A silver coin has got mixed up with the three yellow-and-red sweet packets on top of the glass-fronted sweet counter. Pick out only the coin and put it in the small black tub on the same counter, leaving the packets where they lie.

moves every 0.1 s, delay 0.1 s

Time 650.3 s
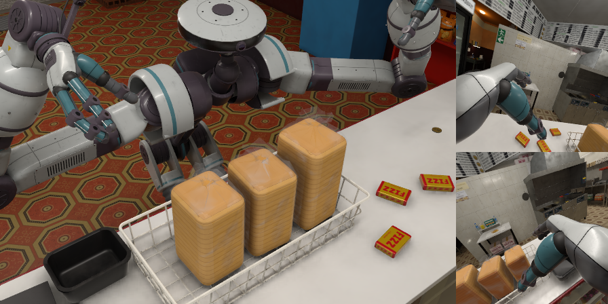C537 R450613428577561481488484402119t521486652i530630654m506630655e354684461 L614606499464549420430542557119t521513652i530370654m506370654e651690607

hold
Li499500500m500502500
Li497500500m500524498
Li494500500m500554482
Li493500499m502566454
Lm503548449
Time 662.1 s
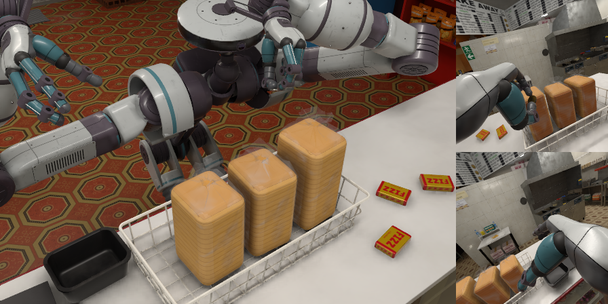C537 R435602425579557479485484402119t521486652i530630654m506630655e353683462 L523624463491582443458549577008t524463633i526424635m509445581e624635540

L458514470495505496500e474499468
L458514470495506496500e475501470
L459516470495507495500e476503472
L459516470494508494500e475503474
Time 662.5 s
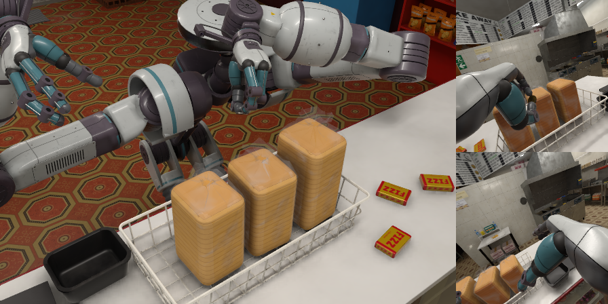C537 R435602425579557479485484402119t521486652i530630654m506630655e353683462 L502631448492579439469557576008t524463633i526424635m509445581e609634523

L458516471494508493500e475504474
L458516471494509493500e474506475
L458515471493510493500e476506478
L458514471493511492500e476507479
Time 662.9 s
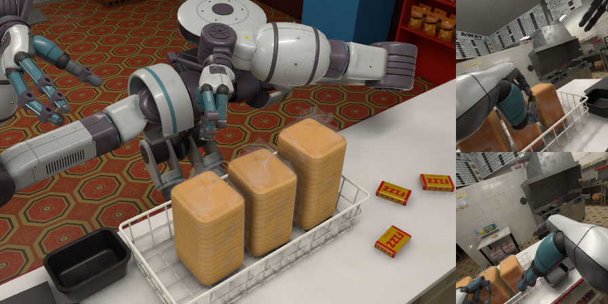C537 R435602424579557479485484402119t521486652i530630654m506630655e353683462 L484637435493574433485565574008t524463633i526424635m509445581e598635512

L457513472493512491500e476507480
L457513472493512491500e477506482
L457512472494513490500e478503485
L457511473494515489500e479487494
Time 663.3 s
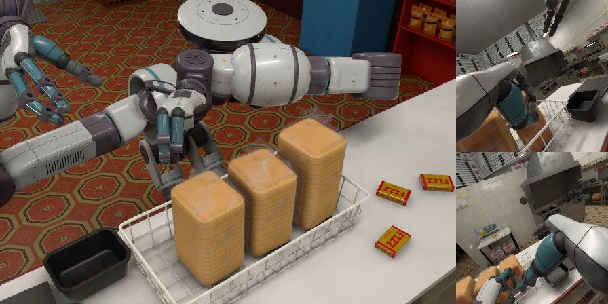C537 R435602424579557479485484402119t521486652i530630654m506630655e353683462 L465643423491570429508572569008t524463633i526424635m509445581e586636504

L459511473495515489500e476467504
L462510474497515489500e475470503
L464510475499515489500e477487496
L467512474500515488500e477496492
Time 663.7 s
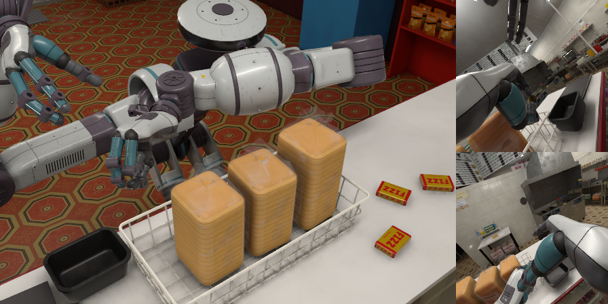C537 R435602425580557479485484402119t521486652i530630654m506630655e353683462 L450647413489568428532571563008t524463633i526424635m509445581e577626504

L470514473502515488500e478502490
L472514473504514488500
L474515474506513488500
L477514477506512488500e470495494
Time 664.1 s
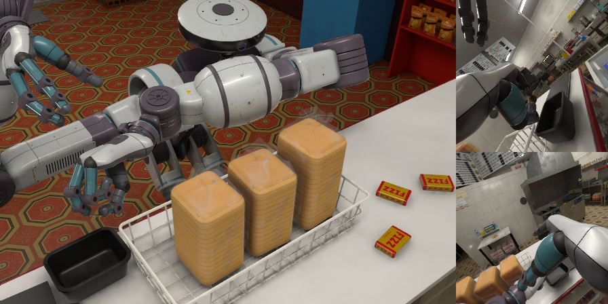C537 R435602424579557479485484402119t521486652i530630654m506630655e353683462 L437654401488574433556560557008t524463633i526424635m509445581e565624501

L482513479507510489500e474504491
L487512481507508491500e478510489
L492509485505506494500e484510491
L494506491504504496500e488509493
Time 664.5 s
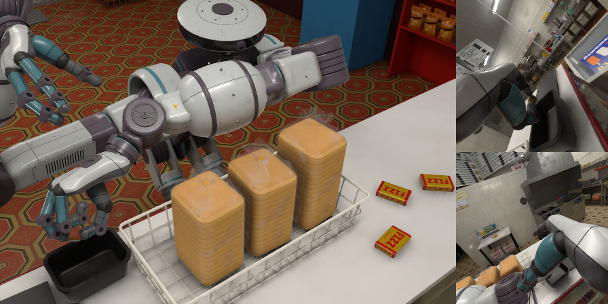C537 R435602424580557479485484402119t521486652i530630654m506630655e353683462 L429661393493581442572545554008t524463633i526424635m509445581e553624497

L497502496
hold
hold
hold
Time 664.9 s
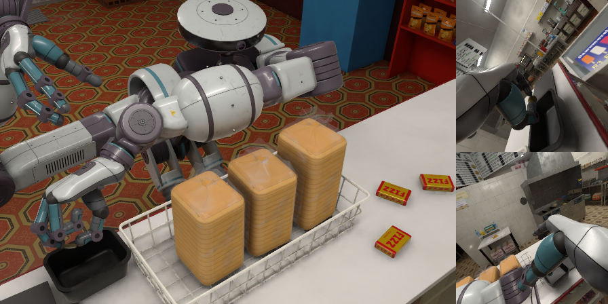C537 R435602425580557479485484402119t521486652i530630654m506630655e353683462 L428662392493583445574541553008t524463633i526424635m509445581e550626495

L500500500
hold
L499505503502501500500
L498512507504503499500
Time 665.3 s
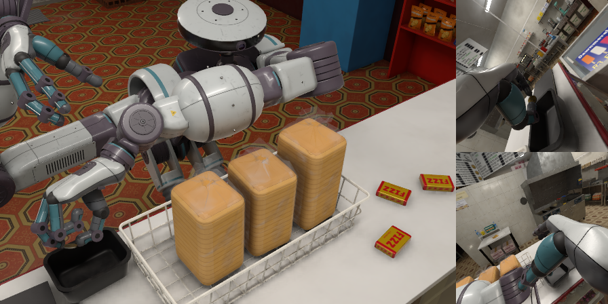C537 R435602425580557479486484402119t521486652i530630654m506630655e353683462 L428662392493583445574541553008t524463633i526424635m509445581e550627495

L498517506504503499500
L499519503
L500518501e502505498
L500514501501500500500e500502499
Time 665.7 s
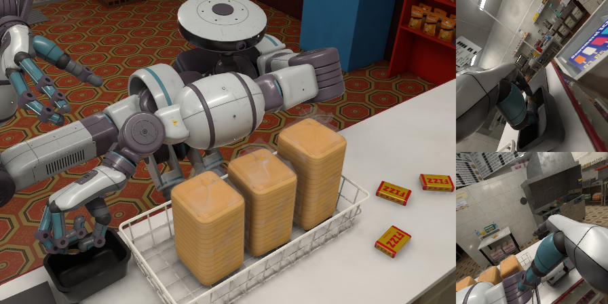C537 R435602424580557479486484402119t521486652i530630654m506630655e353683462 L427670394492585449576538552008t524463633i526424635m509445581e551630494

L500510500
L499508500
L500504500t500499500i500501500
Lt500501500i500499500
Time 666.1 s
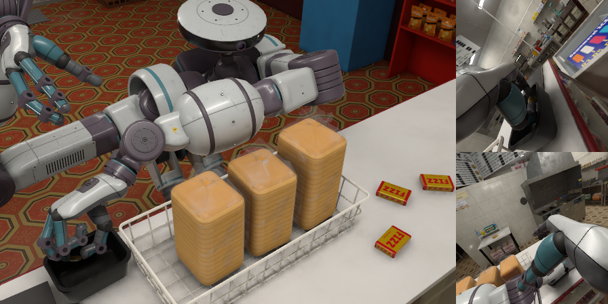C537 R435602424580557479486484402119t521486652i530630654m506630655e353683462 L427673394492586449576538553008t524463633i526424635m509445581e551631493

hold
Lt500501500
Lt500503500i499495500m500501505
Lt500501500m500500507
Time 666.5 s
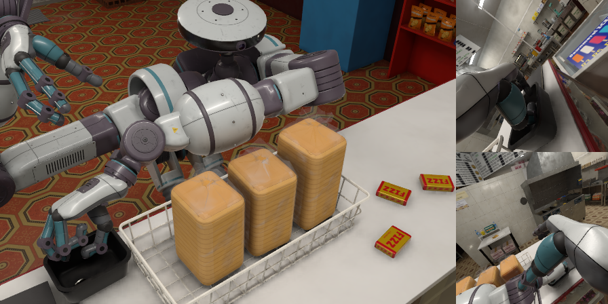C537 R435602425580557479486484402119t521486652i530630654m506630655e353683462 L427673394492586449576538553011t524465633i526422635m509445582e551631493

Lm500500508
Lm500500507
Lm500500505
Lm500500503
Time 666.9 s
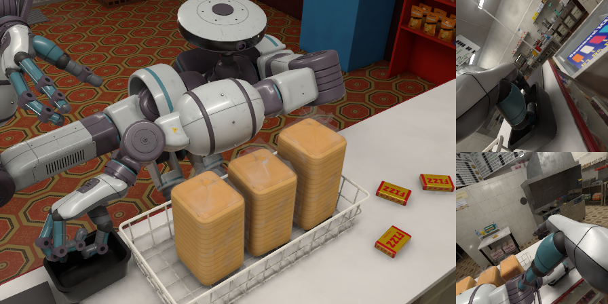C537 R435602425580557479486484402119t521486652i530630654m506630655e353683462 L427673394492586449576538553013t524465633i526418635m509446591e551631493

hold
Lm500500501
Lt500501500i500499500
L500494500t500505500i499495500
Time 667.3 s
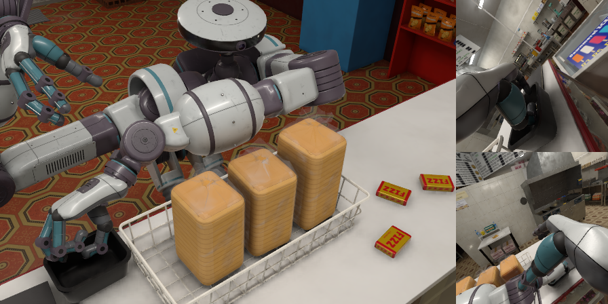C537 R435602424580557479486484402119t521486652i530630654m506630655e353683462 L427673394492586449576538553013t524465633i526418635m509446593e551631493

L500486500t500507500i499493500
L500476500
L501469501e498487506
L503465506e501483509
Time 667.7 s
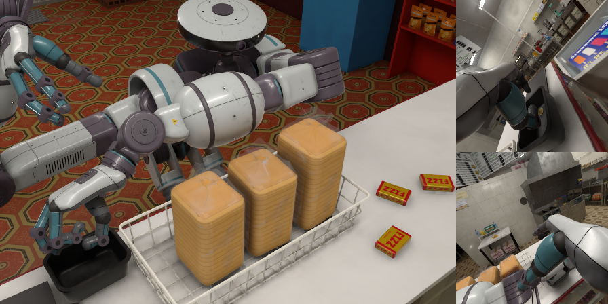C537 R435602424580557479486484402119t521486652i530630654m506630655e353683462 L427666394492586449576538553023t524472633i525412635m509446593e551629494

L506464512e506482511
L507468515e509485510
L508474514e509486510
L505482512
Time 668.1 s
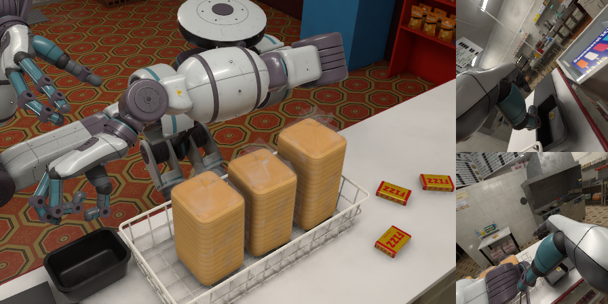C537 R435602425580557479486484402119t521486652i530630654m506630655e353683462 L430652399492586449576538553023t524472633i525411635m509446593e552622498

L504487508
L502493504
hold
hold
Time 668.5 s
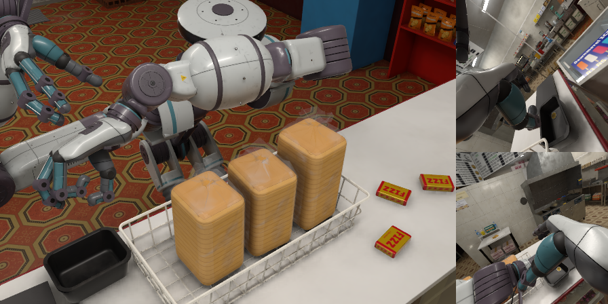C537 R435602425580557479486484402119t521486652i530630654m506630655e353683462 L431647402492586449576538553023t524472633i525411635m509446593e555619501

hold
hold
hold
hold
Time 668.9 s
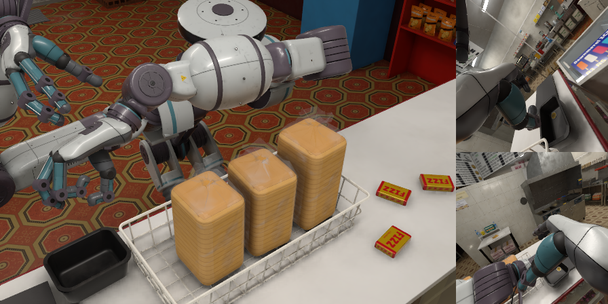C537 R435602425580557479486484402119t521486652i530630654m506630655e353683462 L431647402492586449576538553023t524472633i525411635m509446593e555619501

hold
hold
hold
hold
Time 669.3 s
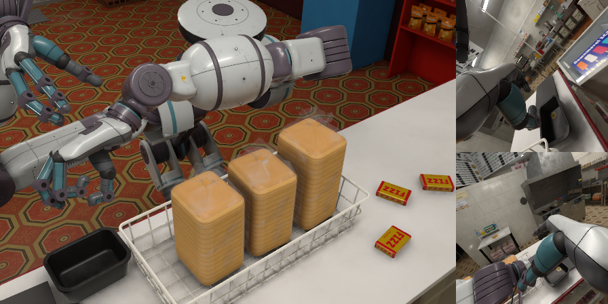C537 R435602424580557479486484402119t521486652i530630654m506630655e353683462 L431647402492586449576538553023t524472633i525411635m509446593e555619501

hold
hold
hold
hold
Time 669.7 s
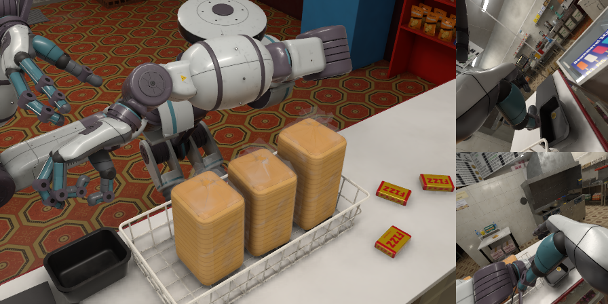C537 R435602424580557479486484402119t521486652i530630654m506630655e353683462 L431647402492586449576538553023t524472633i525411635m509446593e555619501

hold
hold
hold
hold
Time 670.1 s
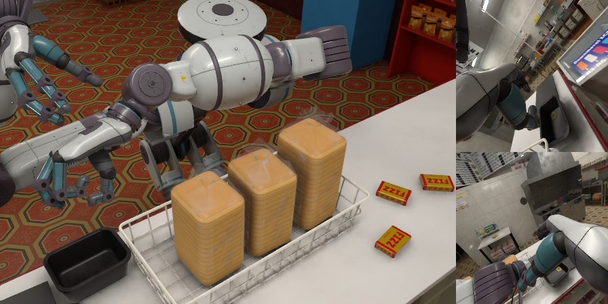C537 R435602424580557479486484402119t521486652i530630654m506630655e353683462 L431647402492586449576538553023t524472633i525411635m509446593e555619501

done
